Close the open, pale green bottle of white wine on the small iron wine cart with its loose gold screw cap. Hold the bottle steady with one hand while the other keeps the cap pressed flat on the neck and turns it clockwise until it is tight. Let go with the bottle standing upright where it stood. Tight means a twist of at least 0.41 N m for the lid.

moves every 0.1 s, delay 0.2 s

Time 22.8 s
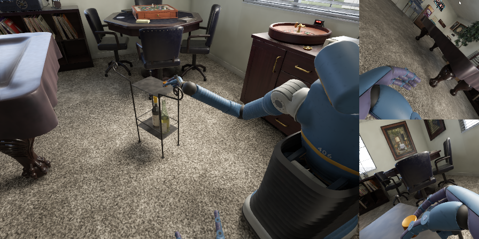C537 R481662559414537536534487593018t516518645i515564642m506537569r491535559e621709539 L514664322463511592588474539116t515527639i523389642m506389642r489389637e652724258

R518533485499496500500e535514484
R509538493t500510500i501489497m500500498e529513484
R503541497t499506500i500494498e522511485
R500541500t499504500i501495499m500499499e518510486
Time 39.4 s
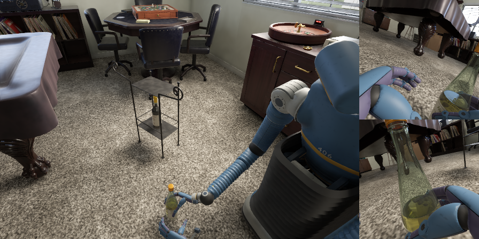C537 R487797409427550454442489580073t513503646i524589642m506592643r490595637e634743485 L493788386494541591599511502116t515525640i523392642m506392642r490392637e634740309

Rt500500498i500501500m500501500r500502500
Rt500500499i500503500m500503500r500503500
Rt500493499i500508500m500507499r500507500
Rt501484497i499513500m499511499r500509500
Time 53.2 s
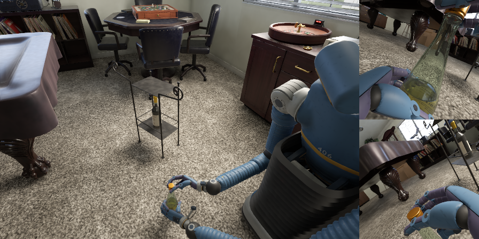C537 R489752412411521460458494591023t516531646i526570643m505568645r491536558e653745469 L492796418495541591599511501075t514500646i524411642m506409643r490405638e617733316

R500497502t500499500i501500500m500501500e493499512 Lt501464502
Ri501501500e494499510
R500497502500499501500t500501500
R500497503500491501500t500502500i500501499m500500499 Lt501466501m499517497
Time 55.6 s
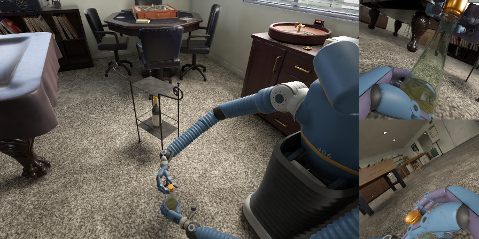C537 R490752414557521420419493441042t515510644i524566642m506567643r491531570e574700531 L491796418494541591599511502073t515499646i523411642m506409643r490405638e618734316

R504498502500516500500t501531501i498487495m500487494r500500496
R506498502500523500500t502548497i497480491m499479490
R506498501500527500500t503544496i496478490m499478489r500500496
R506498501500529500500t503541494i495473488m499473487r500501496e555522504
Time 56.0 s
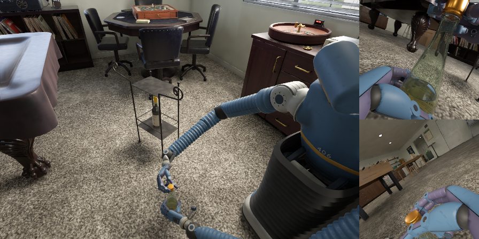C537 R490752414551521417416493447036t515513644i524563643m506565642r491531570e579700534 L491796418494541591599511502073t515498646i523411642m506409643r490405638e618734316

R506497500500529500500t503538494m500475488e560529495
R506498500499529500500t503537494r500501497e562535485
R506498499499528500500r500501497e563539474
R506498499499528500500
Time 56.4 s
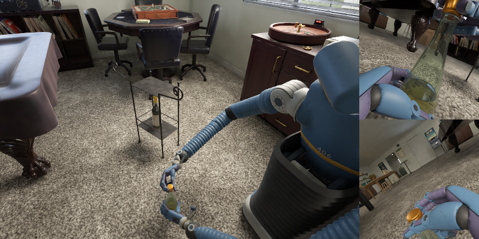C537 R490752413511522403401494487025t514525646i523566643m505565643r491532564e600707537 L491796418494541591599511502073t515498646i523411642m506409643r490405638e618734316

R505498498500529501500i497471488r500501497
R505499498500529501500
R505498497500529500500r500501498e562544427
R504498497500529500500e554538423
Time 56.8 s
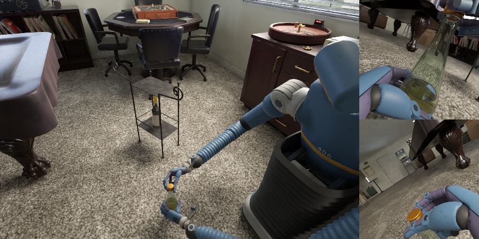C537 R490752413477521405403494523023t513527646i523566643m505563644r491533561e627723524 L491796418494541591599511501073t515498646i523411642m506409643r490405638e618734317

R504498496501529501500r500502499e546532419
R504498496501529501500e537526420
R503498496500529501500e526520427 Lt502465501i497529496r499508500
R503498496500528501500e512514443
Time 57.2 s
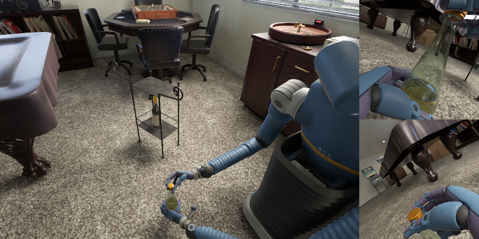C537 R490752413441521422420494560022t514527646i525565643m505563645r491534558e649739494 L492796418494541591599511501074t515499646i524411642m506409643r490405638e618734317

R502498496501525501500e499509461
R502498497501516501500e495505479
R502497499501507500500
hold
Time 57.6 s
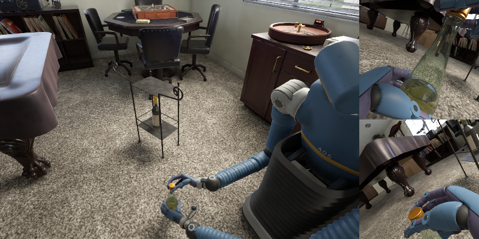C537 R489752412413521455453494588020t514529646i525565643m505562645r491536558e654745471 L492795418494541591599512501073t514498646i523411643m506409643r489405638e618734317

Rt505534493
Rt504529495i495475490m500481489
R501497501t502512499i498489497m500491496e496500506
R501497502t500501500i500499500m500500499e493499512
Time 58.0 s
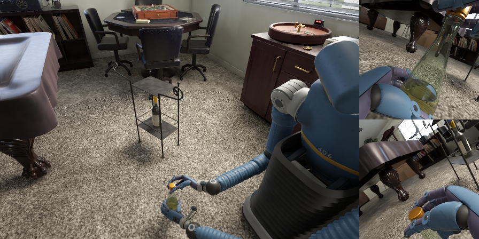C537 R489752412411520460458494591020t514529646i525565643m505562645r491536558e654745469 L492795418494541591599512501073t514499646i523411643m506409643r489406638e619734317

R500497502t500500501i501500500m500500499e493499511
R500497502501499500500t500501500m500500499
R500497502501491500500t500502500i500500499
R500497503501481500500t499500500i499501499m500501499
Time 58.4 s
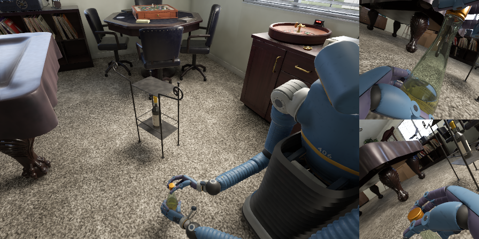C537 R489752413410521461459494591027t514525646i526568644m505565646r491536558e652745472 L492795418494541591599512501073t515499646i523411643m506409643r489406638e618734317

R499497505501473500500t500496500i499504499m500505498r500499502e487483561
R498498506500469500500t500488499i498507499m501511497r500498506e487481558
R498498506500467500500t501485497m502510496r500498506e479478559
R497497504500466501500t501486497i499502500m501505498r500498507e465473564
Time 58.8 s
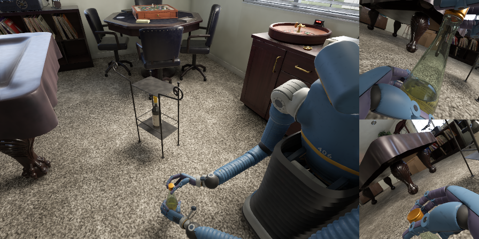C537 R489752413421521442440494579032t514521647i525570643m505567645r491536558e649741487 L491796418494541591599512502073t515499646i523411643m506409643r489406638e618734317

R497496503500467501500t501496498i500498500m500499500r500498506e451466568
R497497503500467500500t500502500m500497501r500498505e440459568 Lm500516498
R496497503500467500500r500499503e431454563
R495496503500467501500t500502500e424452554
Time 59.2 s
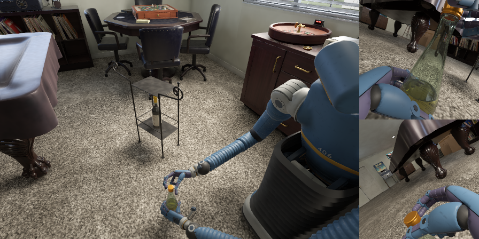C537 R489752413455521413411493545054t515506644i524574642m506575642r491533567e637731512 L491796417493541591599512502073t514499646i522411643m506409643r489406638e619734317

R495497503500466500500m500499500r500500501e423454540 L500498500
R495496502500466500500e426459524
R494496502501466500500e429466510
R495496502501467500500t500501500i500499500m500499500e434474498
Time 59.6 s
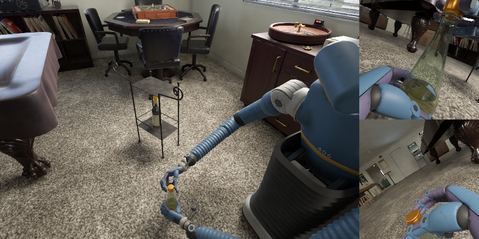C537 R489752412498520402400493500048t515510644i524573642m506573642r491532570e609713533 L491796417493540591599512502073t514499646i523411643m506409643r489406638e619734317

R495497502501468499500i500496500m500496500e441482488
R495496502500471500500i500495500m500495500e448489482
R497496502501480500500i500495500m500495500e465494485
Ri500495500m500495500e484498493 L501498501
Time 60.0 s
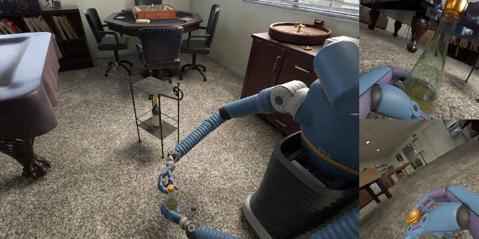C537 R490752413542520412411493456046t515511644i524571642m506571642r491532570e583703534 L491796417493541591599512502073t514499646i522411643m506409643r489406638e618734317

R501496503500497500500i500495500m500495500
R502497503i500495500m500494500
R502497502500506500500t500503501i500499500m500498499 L500498500
R504498502501514500500t501522502i498491497m500491496r500500498 L500498500
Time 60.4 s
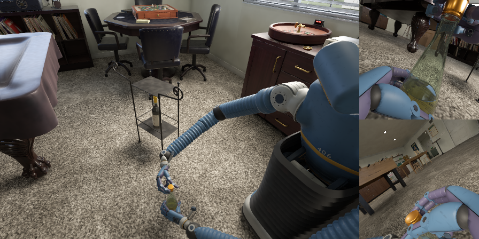C537 R490752414557521420420493441040t515511644i524565642m506565643r491532570e574701531 L491796417493541591599512502073t514499646i522411643m506409643r489406638e619734317

R505498502500521500500t502540499i497484494m499484492r500500496
R505498501500525500500t503547495i497478491m499478489
R506498501500526500500t503541495i497477490m499477488r500500496
R506497501500527500500t503539494i496472488m500474487r500501496
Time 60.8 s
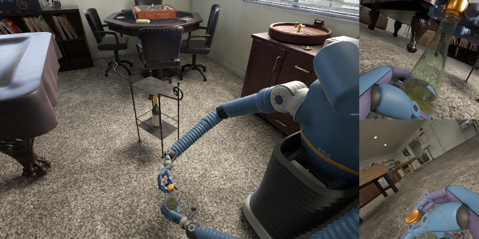C537 R490752414542521412411493456030t514520646i524565643m506565643r491532568e582701535 L491796417493541591599512502073t514499646i522411643m506409643r489406638e619734317

R505498500499527500500 L501498500
R505498499499527501500r500501497
R505498498500527501500r500501497 L501498499500500500500
R505498498500527501500
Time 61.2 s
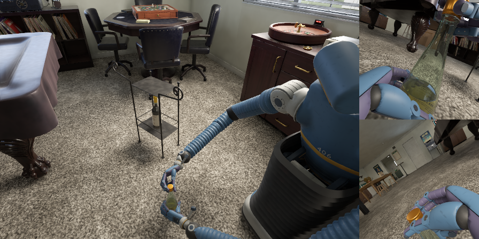C537 R490752413511521403401494487023t514528647i525566643m505565644r491532564e603708537 L491795418494541591599511502073t515498646i522411643m505409644r489406638e618734316

R505497498500527501500t504535493i495471488r500501497
R505498498500527501500e563544436
R504498497500527501500m500476485r500502498e557540429 L500499499
R504498497500527501500e552536423
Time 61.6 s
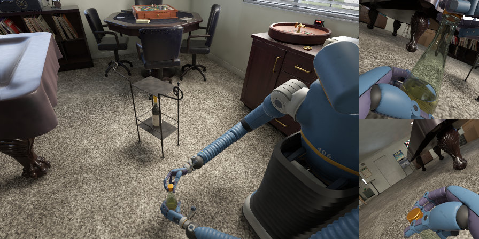C537 R490752413469521407405494530022t514528646i525566643m506563645r491534560e629725522 L491795418494541591599511501073t514498646i522411643m506409644r489405638e618734316

R504498497500525500500e547531418
R503497497500523501500e542526414
R502497498500516501500
R501497499501508501500
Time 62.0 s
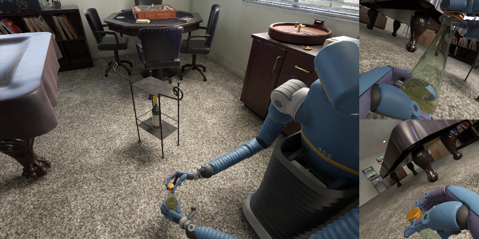C537 R490752413437521425422494563023t515528646i525567644m507564646r491535558e650739493 L491796418494541591599512501073t515499646i523411643m506409644r489405638e618734317

hold
hold
R501497500501506501500
R501497499501511501500
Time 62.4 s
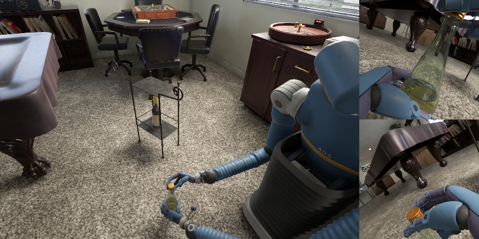C537 R490752412428521434432494573022t515529646i525568644m507564646r491535558e656743477 L491796418495541591599512500073t515499646i523411643m506409644r489405638e618734317

R501497498500513500500
R500497498500512500500e510504454
R500497499501508501500
Rt505534494
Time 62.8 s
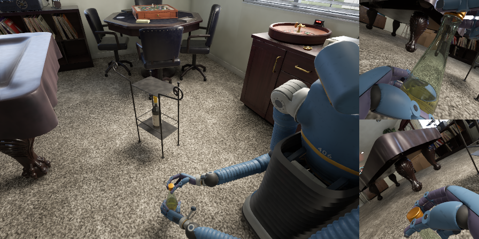C537 R489752412421521442440494580022t514529646i525568644m507564646r491535558e661745463 L492796418495541591599512500073t515499646i523411643m506409644r489405638e618734317

R501497501501502501500m498474484
hold
hold
Rt504525496i496477492m500481490
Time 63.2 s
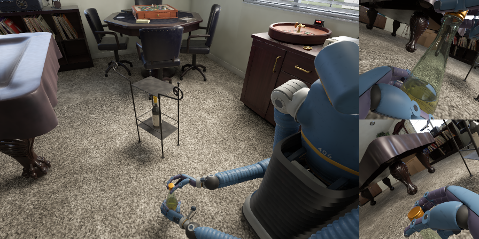C537 R489752412417521448445494584021t515530646i525567644m506563645r491535558e662745456 L492796418495541591599512500073t515499646i523411643m506409644r489405638e618734317

Rt502508499i499492498m501493497
Rt501500500i501500500m501500500
Rt501500501i501500500m500501500
Ri500500499m500500499
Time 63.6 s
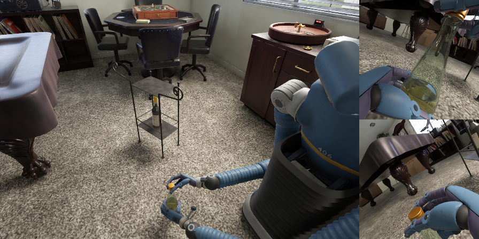C537 R489752412417520448446493584022t514529646i524567644m505564645r491535558e662745455 L492796418495541591599512501073t515499646i523411643m506409644r489405638e618734317

Rt500501500i499500499m500500498
R501497500t500499499i499502499m500502498
Rt500492499i499504499m500506497r500498503e498500504
Rt500486498i499507499m501509497r500497507
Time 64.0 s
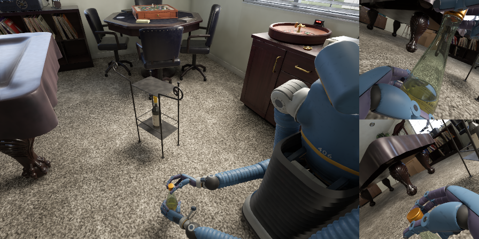C537 R489752412417521448446493584027t514526647i525570644m505566646r491535558e662745455 L491796418494541591599512501073t515499646i523411643m506409644r489405638e618734317

Rt501481497i499509499m501510496r500496508
Rt501487497i500504499m501505498r500499507
Rt501495499i500499500m501500500r500499505 L500498501
R500498501500499500500t500501500i500496500m500497501r500500504 Lt501464501r501507500
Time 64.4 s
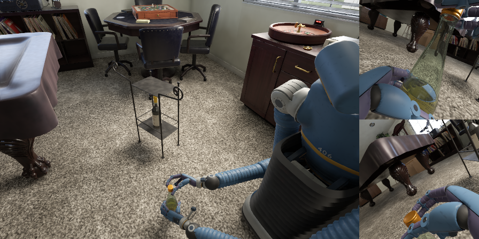C537 R489752413417521448446493584050t514512645i524577642m506576642r491532564e662745456 L491796417494541591599512502073t515499646i523411643m506409644r489406638e618734317

R500497506500494500500
R500497510500488500500
R499497510500481500500e480490571
R498497506500476500500e471485579
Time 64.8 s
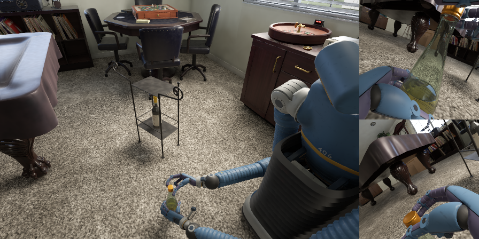C537 R489752413418521447445493583054t515507644i524576642m506576642r491531570e661745461 L491796417494541591599512502073t515499646i523411643m506409644r489405638e618734317

R497498504500474500500e461478585 L500498501
R497498503500474500500e453472586
R497497503500475500500
R498498502500477500500
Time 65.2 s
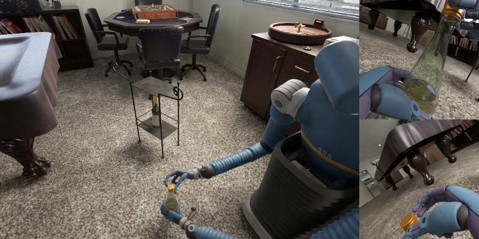C537 R489752415436521426424493565052t515508644i524575642m506575642r491532570e650739492 L491796417494541591599512502074t514499646i523411643m506409644r489405638e618734317

R498497502500485500500
R499498502501493500500
R501498500
hold
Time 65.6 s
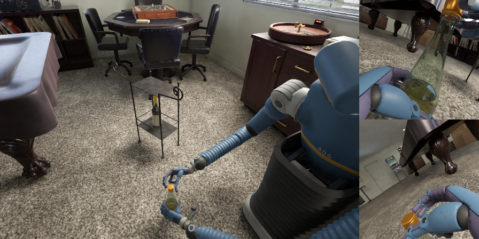C537 R489752415464520409407493535052t515508644i524575642m506575642r491532570e632727519 L491796417494541591599511502074t514499646i523411643m506409644r489405638e618734317

Rt500501500i500499500m500499500
R499498497t500502500
R497498494t500510501i500495499m500495499r500500498
R498498495t500502500i500498500m500498500r500500501
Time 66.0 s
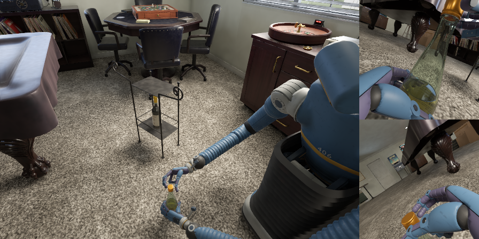C537 R490752415466521408406493533052t515508644i524575642m506575642r491532570e631725521 L491796417494541591599511502074t514499646i523411643m506409644r489405638e618734317

Rt500503500i500495500m500496500r500500501
Rt500499500i500496501m500496501r500500501
Ri500495500
Ri500495500m500495500
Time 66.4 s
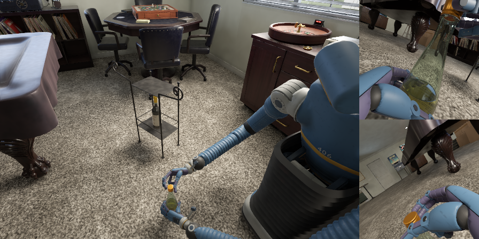C537 R489752414466521408406493533044t515513644i524572642m506571642r491531571e630726520 L491796417494541591599511502074t514499646i522411643m506409644r489405638e618734317

Ri500494500m500495500
Ri500500499m500495500
Rt500509501i499496499m500496499r500500499
Rt501528501i498489496m500490495r500501497
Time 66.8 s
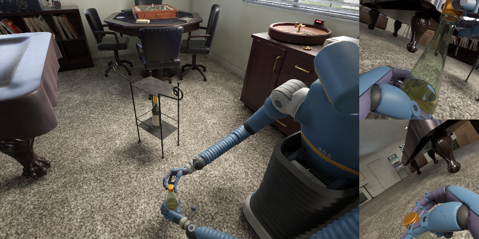C537 R489752414466521408406493533039t515513644i524567642m506566642r491532571e630726520 L491796417494541591599511502074t514499646i523411643m506409644r489405638e618734317

Rt502545497i497480493m499482491r500500496
Rt503546495i497478492m499479490r500500496
Rt503545493i497476491m499477489r500501496
Rr500501496
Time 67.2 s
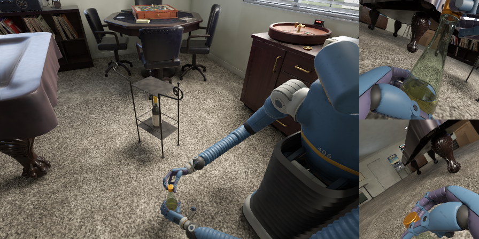C537 R489752414466521408406493533032t515519646i523566642m506565642r491532569e630726520 L491796417493541591599512502074t514499646i522411643m506409644r489405638e618734317

Rr500501497
R501498499t504543494r500501497
R502498499500500500500i497475490r500501497
R502499499500505500500
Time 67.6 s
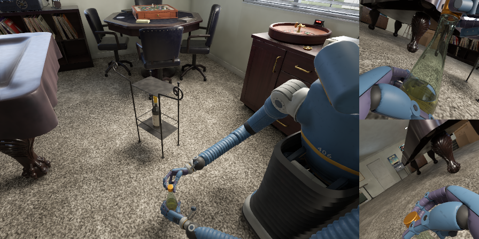C537 R489752414466521408406493533030t514521645i523566642m505565642r491533563e630726520 L491796417493541591599511502074t514499646i522411643m506409644r489405638e618734317

R503499498500511500500r500501497
R504499498500516500500
R503500498500519500500
R502500497500519500500t504541494m500475487r500501499
